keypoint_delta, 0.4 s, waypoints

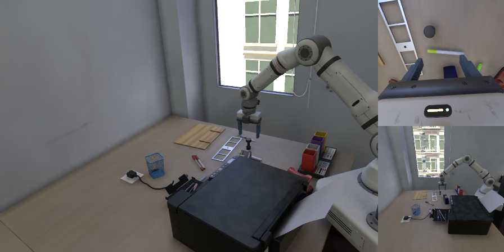R 243 663 1253, 0 100 0, 84 0 -54, 82. Base. Camera 785, -4 43 90, 100 9 0

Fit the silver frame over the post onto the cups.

R418529567497499499498500501 B500500500
